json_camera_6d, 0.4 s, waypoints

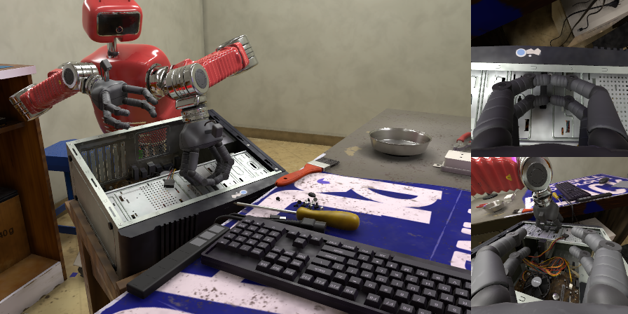R -236 -108 1040, 76 47 -44, -63 39 -68, 70, tips 18 -43 146, 18 43 147, -18 43 147, -18 -43 147. L -54 65 963, 22 97 12, -82 25 -51, 0, tips 18 7 130, 18 -5 130, -18 -8 130, -18 9 130. Camera 1104, -2 -94 -33
{"right": {"position": [-0.236, -0.108, 1.040], "rotation": [0.146, -0.795, -0.589, -0.628, 0.385, -0.676], "gripper": 0.070, "thumb": [0.018, -0.043, 0.146], "index": [0.018, 0.043, 0.147], "middle": [-0.018, 0.043, 0.147], "ring": [-0.018, -0.043, 0.147]}, "left": {"position": [-0.054, 0.065, 0.963], "rotation": [0.527, -0.009, -0.850, -0.821, 0.250, -0.513], "gripper": 0.000, "thumb": [0.018, 0.007, 0.130], "index": [0.018, -0.005, 0.130], "middle": [-0.018, -0.008, 0.130], "ring": [-0.018, 0.009, 0.130]}}

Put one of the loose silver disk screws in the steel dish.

{"right": {"position": [-0.236, -0.108, 1.040], "rotation": [0.146, -0.795, -0.589, -0.628, 0.385, -0.676], "gripper": 0.071, "thumb": [0.018, -0.044, 0.147], "index": [0.018, 0.043, 0.147], "middle": [-0.018, 0.043, 0.147], "ring": [-0.018, -0.043, 0.147]}, "left": {"position": [-0.053, 0.028, 0.948], "rotation": [0.529, -0.016, -0.848, -0.819, 0.252, -0.516], "gripper": 0.000, "thumb": [0.018, 0.006, 0.129], "index": [0.018, -0.003, 0.129], "middle": [-0.018, -0.004, 0.129], "ring": [-0.018, 0.005, 0.129]}}
